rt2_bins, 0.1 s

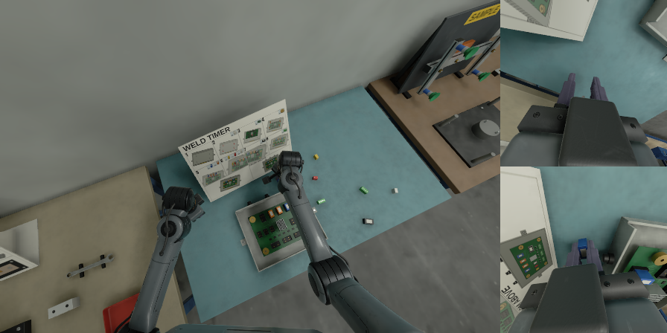R 486 -124 873, 0 0 -100, -72 -69 0, 15. L 330 209 937, 0 0 -100, -73 -68 0, 32. Base. Camera 216 2 1714, 36 1 -93, 3 -100 0

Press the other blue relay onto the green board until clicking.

0 128 128 128 128 128 128 236 128 128 128 128 128 128 169 128 128 128
